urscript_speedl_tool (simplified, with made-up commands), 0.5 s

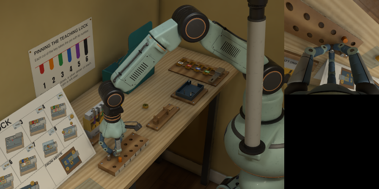R -102 1061 1164, 0 100 0, -57 0 -83, 11, tips 0 -13 147, 12 7 147, -12 7 147. Base. Camera 1101, 0 57 82, 100 0 0

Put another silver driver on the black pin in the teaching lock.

speedl(in_tool([-0.008, -0.005, -0.093, 0.00, 0.00, 0.00]), a=5)
rq_move(238)
set_thumb([0.000, 0.035, -0.023])
set_index([-0.045, -0.025, -0.036])
set_middle([0.045, -0.027, -0.034])
set_base([0.000, 0.000, 0.000])
